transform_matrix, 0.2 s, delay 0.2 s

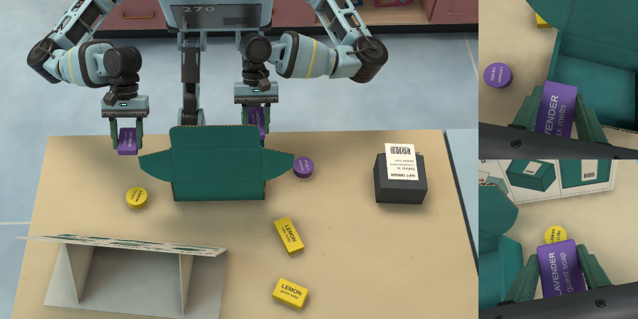R 587 -217 150, 61 -1 -79, -1 -100 0, 49. L 532 109 134, 59 1 -81, 1 -100 0, 41. Base. Camera 1541 74 1427, -58 -1 -82, 1 100 -1
right matrix: 0.794 -0.009 0.608 0.587 -0.005 -1.000 -0.009 -0.217 0.608 0.004 -0.794 0.150; gripper: 0.049
left matrix: 0.807 0.008 0.591 0.532 0.004 -1.000 0.009 0.109 0.591 -0.005 -0.807 0.134; gripper: 0.041
base: 0.000 0.000 0.000

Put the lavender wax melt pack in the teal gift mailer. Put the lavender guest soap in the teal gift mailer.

right matrix: 0.794 -0.009 0.608 0.587 -0.005 -1.000 -0.008 -0.217 0.608 0.004 -0.794 0.150; gripper: 0.040
left matrix: 0.805 0.009 0.593 0.599 0.009 -1.000 0.002 0.059 0.593 0.004 -0.805 0.135; gripper: 0.032
